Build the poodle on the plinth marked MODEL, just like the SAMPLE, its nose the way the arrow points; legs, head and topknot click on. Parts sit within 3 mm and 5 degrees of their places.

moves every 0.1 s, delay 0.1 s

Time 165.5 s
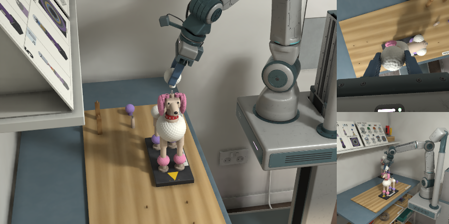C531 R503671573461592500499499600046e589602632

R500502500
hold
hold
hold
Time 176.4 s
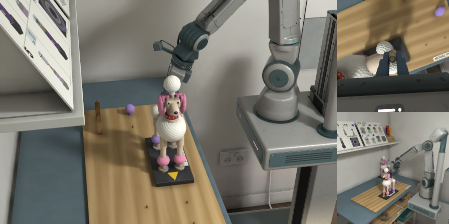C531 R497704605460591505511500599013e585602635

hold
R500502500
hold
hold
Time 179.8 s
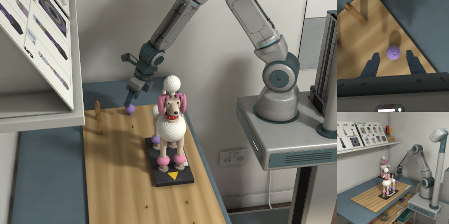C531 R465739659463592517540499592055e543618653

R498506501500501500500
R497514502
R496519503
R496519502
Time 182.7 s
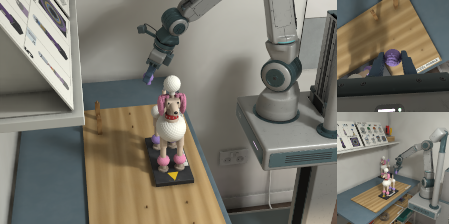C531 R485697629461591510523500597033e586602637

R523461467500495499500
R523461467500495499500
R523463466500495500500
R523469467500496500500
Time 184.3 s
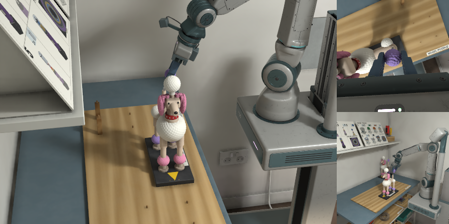C531 R500685605460592504511500599033e602602628

R491503501
R492503501
R494503500
R496503500501500500500
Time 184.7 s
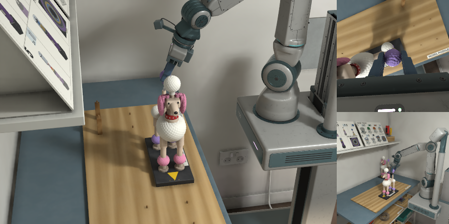C531 R497686605460592504511500599033e598601630

R499503500
R500504500
hold
hold
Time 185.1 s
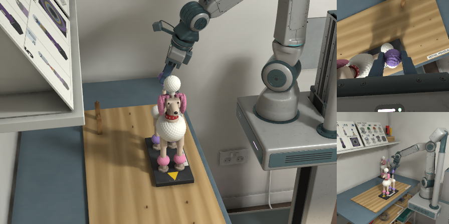C531 R497688605460592505511499599033e596601631

hold
R500501500
R500504500499500500500
R500507500
R501508501
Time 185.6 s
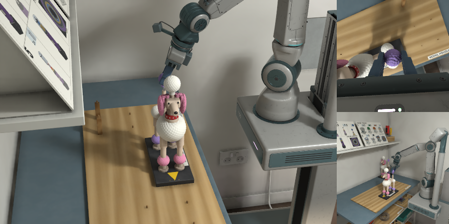C531 R496689605460592504511500599033e596601631

R501506500
R500502500
hold
hold
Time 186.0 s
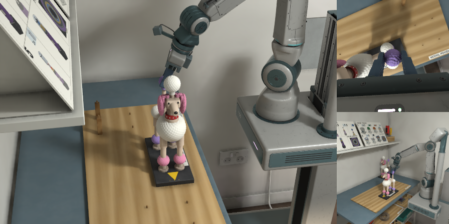C531 R497690605460592504511500599033e595601631

R500504500
R500508500
R500507500
hold
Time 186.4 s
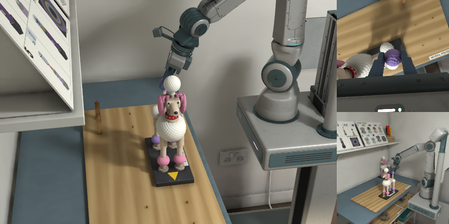C531 R497692605460592504511500599033e594601632

hold
R500501500500500500522
R500500500
hold
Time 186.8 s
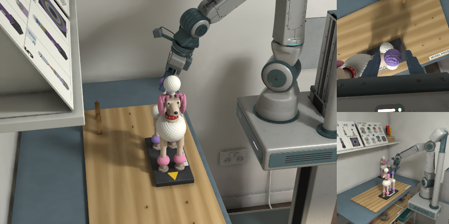C531 R497693605460592505511500599055e594601632

hold
hold
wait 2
R502488500
R505476500
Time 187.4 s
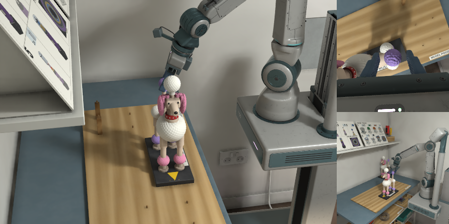C531 R497689605460592504511500599055e595601631

R512466501
R518462502e538504483
R527465505
R536473508
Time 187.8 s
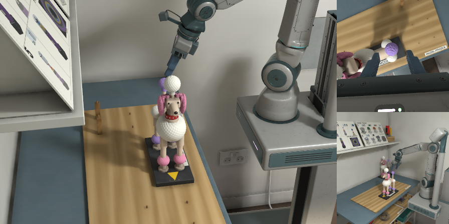C531 R506675606460591504511500599055e611603625

R540480510e548511497
R538484510e542510508
R531489509e532508513
R522492507e522507509
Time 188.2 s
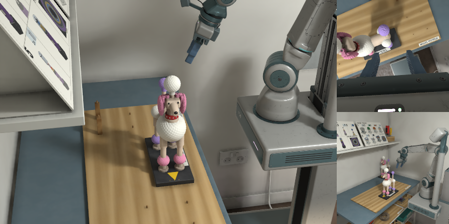C531 R520669610459591504511501599055e629607627

R512496504e512504504
hold
hold
hold
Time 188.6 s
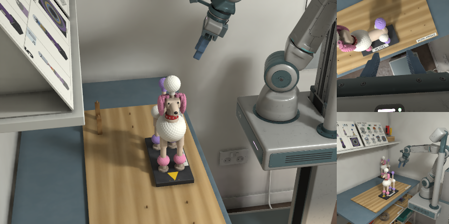C531 R523668611460592504511500599055e632608628

hold
hold
hold
hold
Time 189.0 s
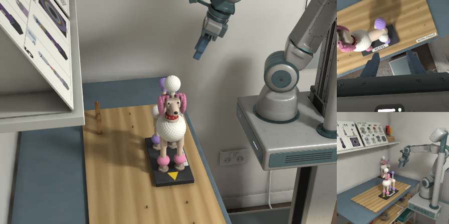C531 R523668611460592504511500599055e632608628

hold
hold
hold
hold
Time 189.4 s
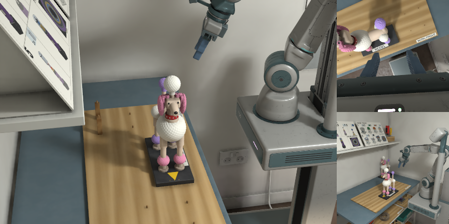C531 R523668611460592504511500599055e632608628

done
